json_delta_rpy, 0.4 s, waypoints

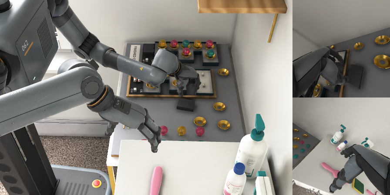R 449 -241 1162, -1 -1 -100, 100 1 -1, 96, tips 17 -13 122, 29 106 123, 6 107 125, -18 107 121. L 568 240 858, -1 0 -100, -74 -67 0, 29, tips 17 -15 124, 26 -78 125, 6 -44 75, -13 -40 66. Camera 586 -766 1850, -13 68 -72, 99 15 -3

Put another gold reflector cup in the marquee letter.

{"right": {"position": {"x": 0.1, "y": -0.1, "z": 0.0}, "thumb": {"thumb_x": 0.0, "thumb_y": 0.1, "thumb_z": 0.0}, "index": {"index_x": 0.0, "index_y": -0.1, "index_z": 0.0}, "middle": {"middle_x": 0.0, "middle_y": -0.1, "middle_z": 0.0}, "ring": {"ring_x": 0.0, "ring_y": -0.1, "ring_z": 0.0}}, "left": {"position": {"x": 51.7, "y": -88.1, "z": -11.7}, "rotation": {"roll": -0.2, "pitch": -0.2, "yaw": -25.3}, "thumb": {"thumb_x": -0.1, "thumb_y": -0.4, "thumb_z": 0.0}, "index": {"index_x": -0.3, "index_y": 0.4, "index_z": 0.0}, "middle": {"middle_x": 0.0, "middle_y": 0.0, "middle_z": 0.1}, "ring": {"ring_x": 0.0, "ring_y": 0.0, "ring_z": -0.3}}}
